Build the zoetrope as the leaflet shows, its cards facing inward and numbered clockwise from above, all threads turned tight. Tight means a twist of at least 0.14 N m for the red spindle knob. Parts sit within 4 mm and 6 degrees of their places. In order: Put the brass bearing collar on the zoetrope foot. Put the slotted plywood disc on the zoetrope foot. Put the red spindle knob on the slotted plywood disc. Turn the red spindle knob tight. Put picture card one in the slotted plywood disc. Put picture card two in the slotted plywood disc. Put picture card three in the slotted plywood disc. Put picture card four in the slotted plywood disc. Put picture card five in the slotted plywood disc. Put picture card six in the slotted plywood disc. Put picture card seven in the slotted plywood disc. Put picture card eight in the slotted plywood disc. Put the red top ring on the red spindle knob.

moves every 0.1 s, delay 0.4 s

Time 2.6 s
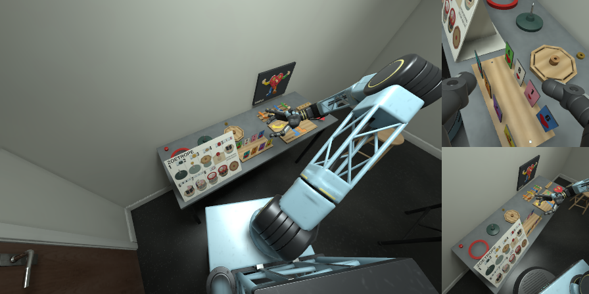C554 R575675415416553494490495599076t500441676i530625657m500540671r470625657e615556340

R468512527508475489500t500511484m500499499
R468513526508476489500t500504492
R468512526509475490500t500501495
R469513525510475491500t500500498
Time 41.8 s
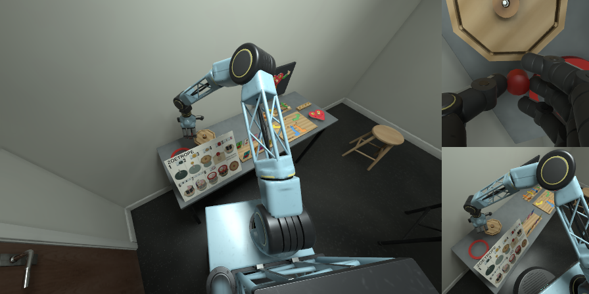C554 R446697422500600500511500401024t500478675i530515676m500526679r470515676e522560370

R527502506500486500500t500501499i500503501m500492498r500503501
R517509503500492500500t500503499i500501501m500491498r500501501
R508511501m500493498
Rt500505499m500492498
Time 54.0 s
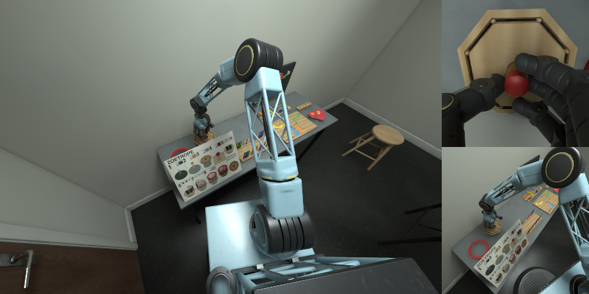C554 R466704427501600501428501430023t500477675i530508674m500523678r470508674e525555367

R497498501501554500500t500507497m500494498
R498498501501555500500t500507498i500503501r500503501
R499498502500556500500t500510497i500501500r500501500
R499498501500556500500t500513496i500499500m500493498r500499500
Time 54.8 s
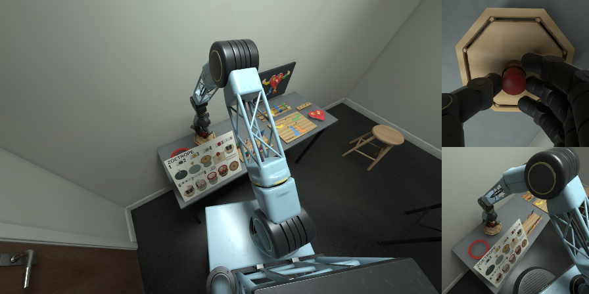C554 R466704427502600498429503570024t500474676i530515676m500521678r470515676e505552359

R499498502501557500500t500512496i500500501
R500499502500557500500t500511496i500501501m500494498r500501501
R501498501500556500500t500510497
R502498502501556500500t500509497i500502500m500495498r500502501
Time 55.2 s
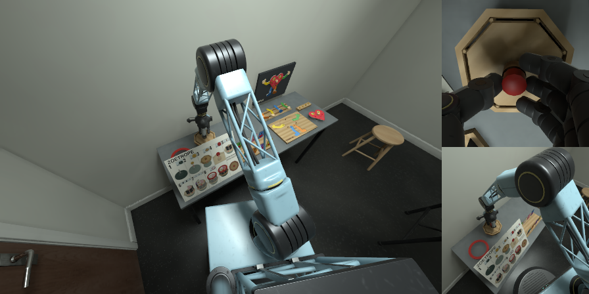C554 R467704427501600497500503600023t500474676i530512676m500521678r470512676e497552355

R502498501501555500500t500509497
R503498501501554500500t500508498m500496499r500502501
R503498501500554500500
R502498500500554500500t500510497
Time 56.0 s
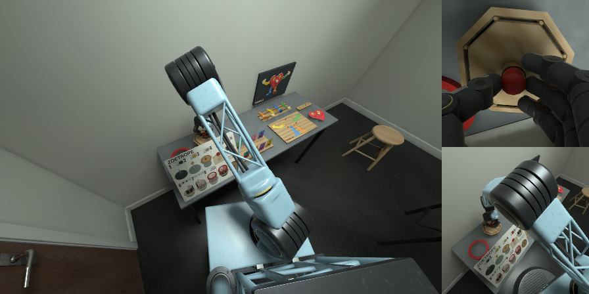C554 R466705426498600498600502500024t500473677i530515676m500520678r470515677e478554345

R502498500500546500500
R502498499501538500500m500498499e481510488
R502498499500526500500
R502498498500513500500t500510497m500498499
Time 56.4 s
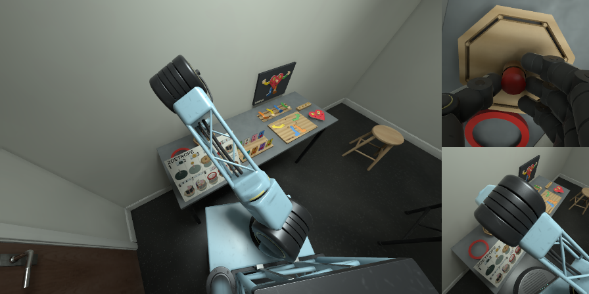C554 R466705426498600500575502433024t500473677i530515677m500521678r470515677e469558340

Rt500511496i500499499m500497499r500499499
Rt500512496
hold
Rt500506498m500498499
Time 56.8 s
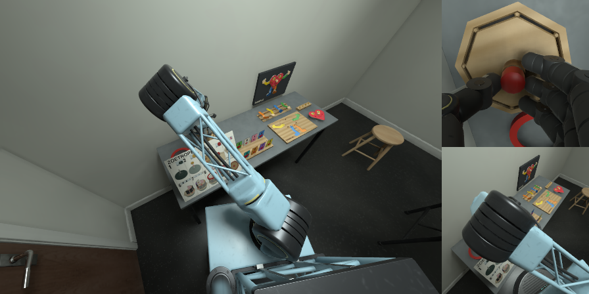C554 R466704426498600501536501407025t500472677i530516677m500520678r470516677e462561336

R503498498500498500500t500501500i500501501m500499500r500501501
R503498498500496500500t500499500m500501500
R503498498500493500500i500502501r500502501
R502499499500488500500t500500499i500502500m500502500r500502500
R502500499500481499500t500500499i500502500m500502500r500502500
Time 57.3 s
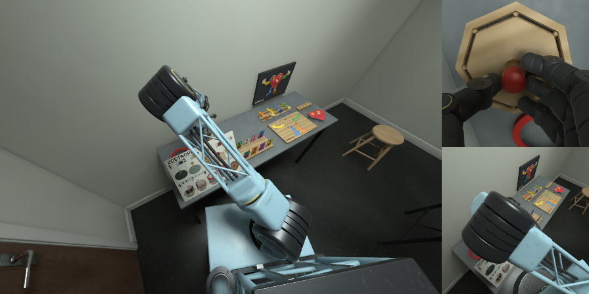C554 R466704426498600501535502406024t500472677i530515676m500520678r470515676e462562335

R502499499500471499500t500497499i500505500m500505500r500505500
R502499499500460500500t500496499i500511500m500507500r500511500
R503500500500452500500
R504500501500450499500t500500499
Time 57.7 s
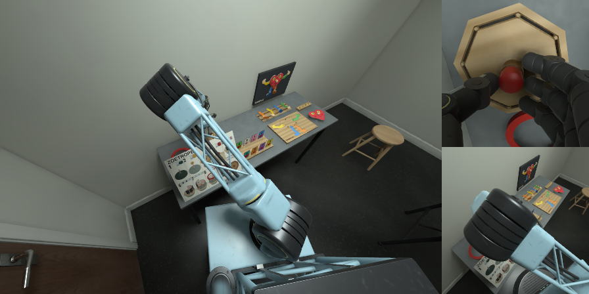C554 R466704426498600501542502409029t500469677i530516677m500521678r470516677e463561336

R502500501500450499500t500502500i500504501r500504501
R502500501499449500500t500503500m500501500
R503500502499448500500t500503500
R503499503500447500500
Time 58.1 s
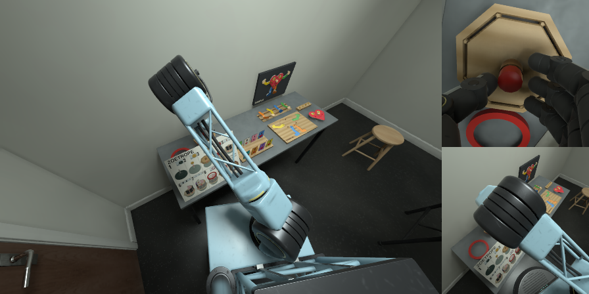C554 R467704426498600500578501438037t500466676i530523677m500526678r470523677e470557340

R501500502500447499500
R501500503500447499500
R500500503499446500500
R500499503499445500500
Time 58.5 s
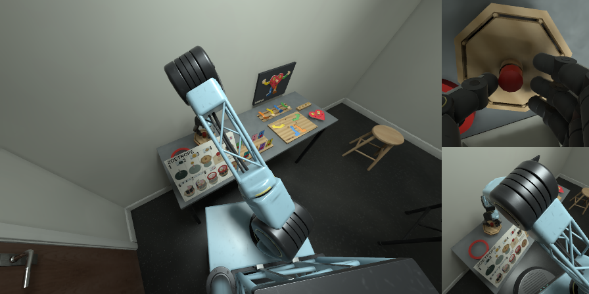C554 R468704426499600499599501515038t500467676i530529678m500529678r470529678e479554345

R500500502499445499500e519498511
R499500502500445499500
R499500502500445500500
R500500502499445500500
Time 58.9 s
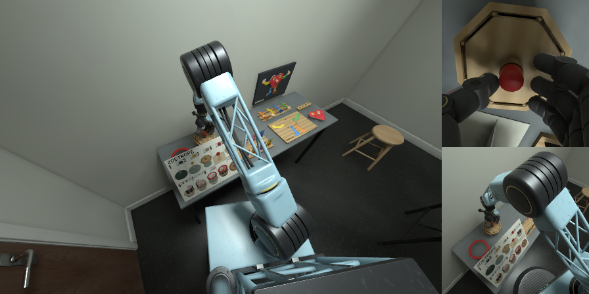C554 R468704427501600498560501580037t500468676i530529678m500529678r470529678e489552350

R499500501499445500500
R497501500499445499500
R498500500500445499500
R498500500500445500500
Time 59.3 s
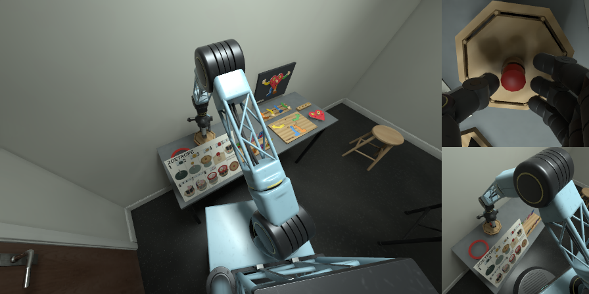C554 R468704428502600499494501600037t500468676i530529678m500529678r470529678e497551355

R498500500499445500500
R499500499499446500500
R499500499500447500500
R499500498500448500500
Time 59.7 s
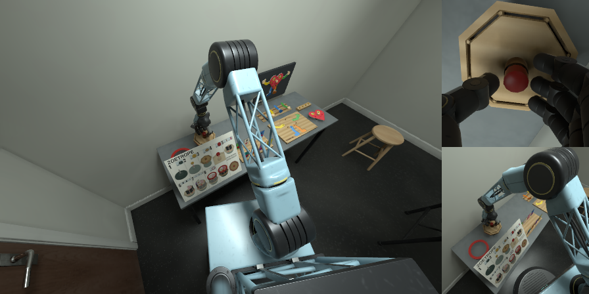C554 R467704429503600500418502558037t500468676i530529678m500529678r470529678e506552359

R500501498500448499500
R500501498499448499500
R500500498499449500500
R501500498500450500500
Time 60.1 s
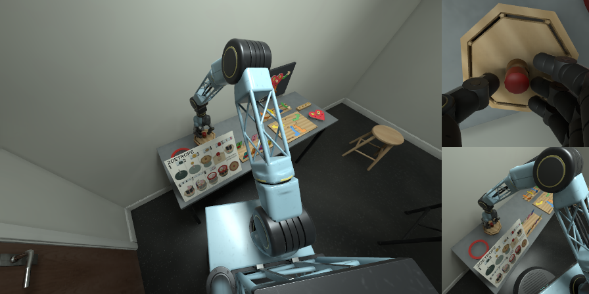C554 R466704429502600502401502483037t500468676i530529678m500529678r470529678e516553364

R501500498500450500500
R501500498499450500500
R502500498499451500500
R502501498500453500500
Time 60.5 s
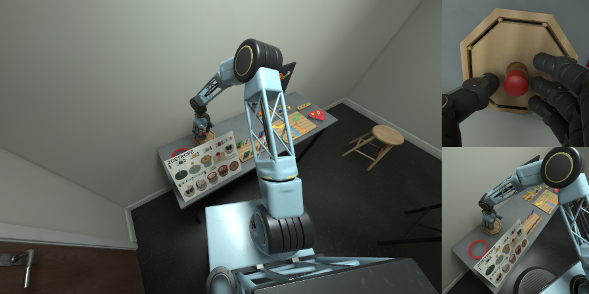C554 R466704428501600502439502421037t500468676i530529678m500529678r470529678e526556368

R501501498500459500500
R501500499500468500500
R501500500499482500500
R500500500500493500500
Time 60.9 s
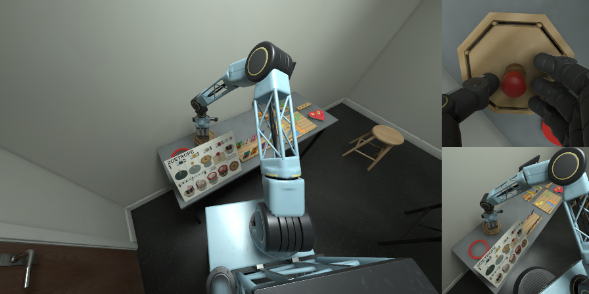C554 R466704427499600502506502400037t500468676i530529678m500529678r470529678e537560372

R500500500500499500500
hold
Rt500502500i500498500m500499500r500498500
R500500500500501500500t500501500i500495500m500496500r500495500
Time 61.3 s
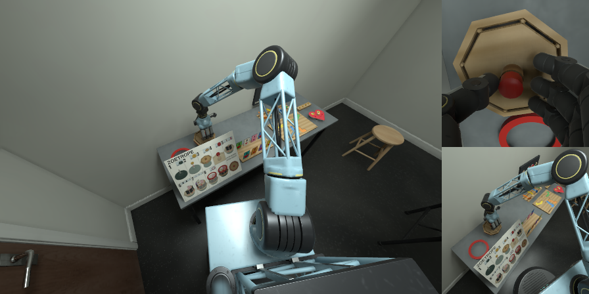C554 R467704427498600501551502414037t500468676i530529678m500529678r470529678e543564374

R500500500500502500500i500495500m500495500r500495500
R500500500500503500500i500495500r500495500
R500500499500503500500i500495500m500495500r500495500
R500499499500503500500m500495500r500496500
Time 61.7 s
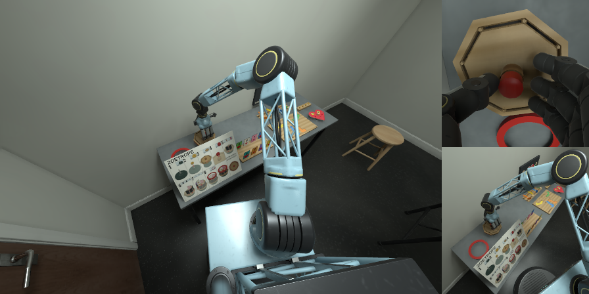C554 R467704427498600501552502414037t500468676i530529678m500529678r470529678e543564374

R500499500500505500500t500507498i500498499m500498499r500498499
R500500500500513500500t500517494i500494497m500495497r500494497
R499500499500523500500t500527489i500489495m500490496r500489495
R499499498500534500500t500529488i500488495m500489496r500488495
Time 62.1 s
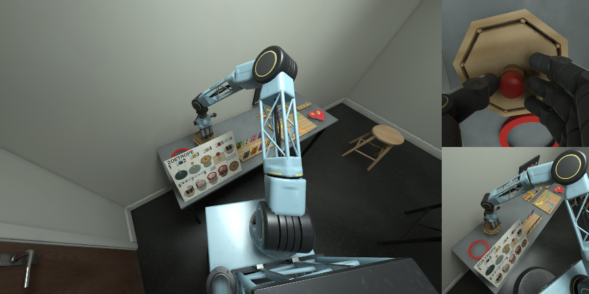C554 R467704427499600501549502413032t500469676i530523678m500524678r470523678e542564374

R499498497500543500500t500528489i500490497m500487496r500490497
R499498497500548500500t500525490m500484495
R498499497500550500500i500496499m500481494r500496499
R497499498501551500500t500520491i500499500r500499500
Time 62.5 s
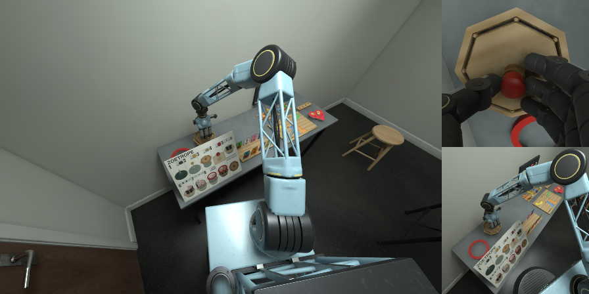C554 R466704427499600501532502405024t500473675i530516676m500520676r470516676e540562373

R497499498501551500500t500518493i500501501m500482495r500501501
R496499499501551500500t500516494i500502502m500483495r500503502
R496499499500552500500t500514495i500503502m500484496
R496498500500553500500t500514495i500503501m500486496r500503501
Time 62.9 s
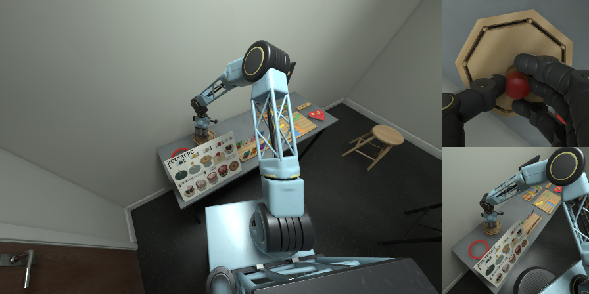C554 R466704427500600501468501405022t500478674i530507673m500523677r470507673e531558370

R495498501501554499500t500513495i500503501m500488496r500503501
R495498501501554499500t500510496i500504501m500490497r500504501
R495498502501554500500r500504501
R497498503500555500500
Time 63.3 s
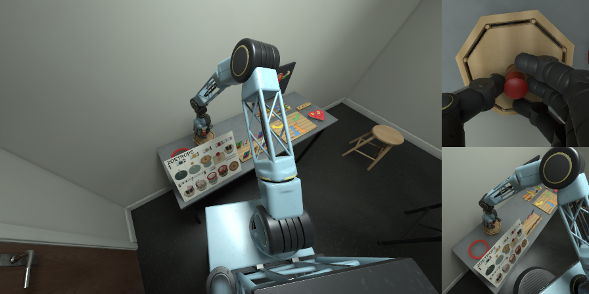C554 R466705427500600501413501451022t500477675i530508674m500522677r470508674e521554366

R497497503500556500500t500515495i500499500m500490497r500499500
R498497504501556500500t500518493i500498499m500489496r500497499
R498497504501556500500t500519492i500497499
R499497504501556500500t500520493m500488497r500497500
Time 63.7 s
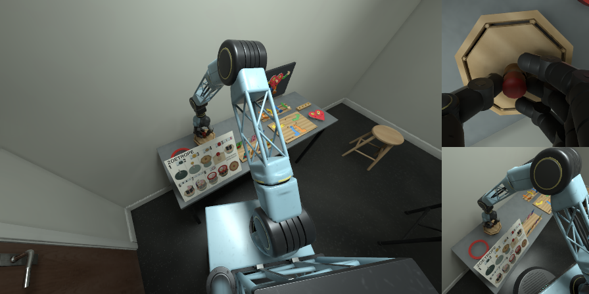C554 R465705428502600500403502525023t500474675i530512675m500521677r470512675e511553362

R500497504500556500500t500518493
R501497504500556500500t500518494r500499500
R501498503501556500500t500515495i500500501m500487496
R502498503501556500500t500513495i500501501m500488496r500502500
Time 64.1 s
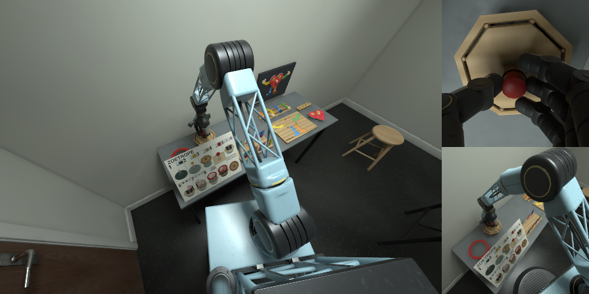C554 R465705428501600498442502582023t500474675i530511675m500521677r470511675e501552358

R503498502500557500500t500512496i500502501m500489497r500503501
R504497503500556501500t500511496i500503501m500490497r500503501
R504497501501555500500t500510497m500491497r500503501
R504497500501554500500t500510497i500503501m500492497
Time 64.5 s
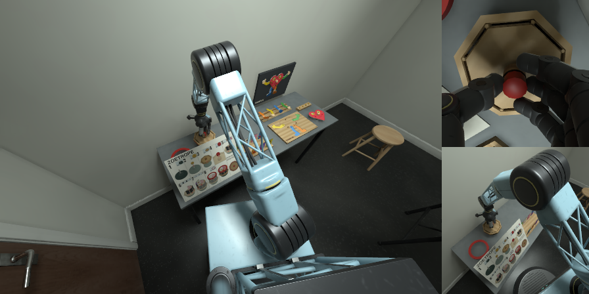C554 R466705428500600498528502596023t500475675i530510674m500521678r470509675e492553353

R503498499500554500500t500510497r500502501
R504497499500554501500
R503497498500553501500
R502497498500552500500
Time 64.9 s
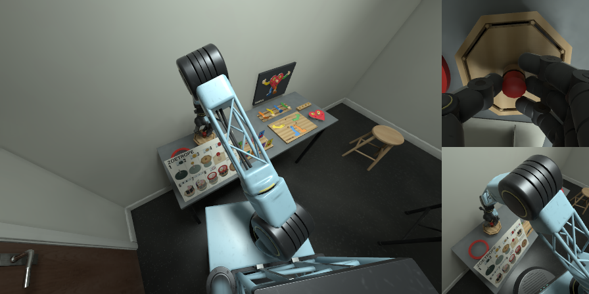C554 R466705428499600498588502548024t500474676i530512676m500521678r470512675e483554348

R501498497500551500500m500493498
R500497496500549500500
R500497496500546500500
R500498497500538500500
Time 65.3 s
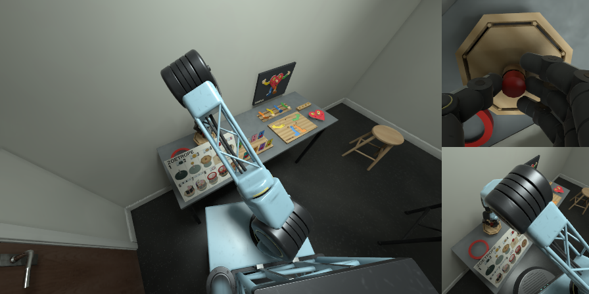C554 R467705428498600500596502474024t500473676i530514676m500520678r470514676e475556344

R499498497500527500500
R500497497500514500500t500510497
hold
R500498498
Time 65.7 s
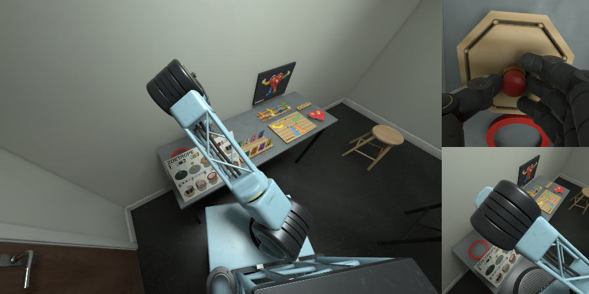C554 R467705427498600501557502418024t500473676i530514676m500521678r470514676e465560338

Rr500501500
Rt500506498m500496499
R500498498500498501500t500501500m500499500r500499500e499499497
R500498498500496501500t500499500m500501500r500501500e500499498
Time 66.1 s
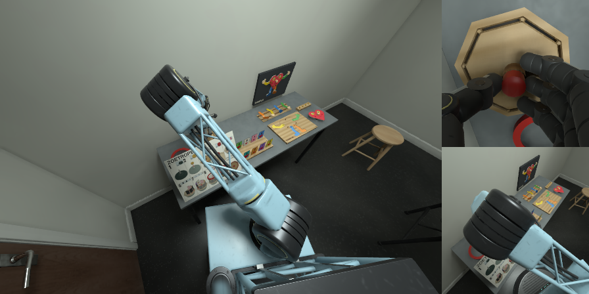C554 R467705427499600501535501406024t500473676i530514676m500520678r470514676e462562336

R499498498500494500500i500501500e502497499
R499498498500489500500t500500499i500502500m500502500r500502500
R500499499500481500500t500500499m500502500r500502500
R501500500500471499500t500497499i500505500m500505500r500504500
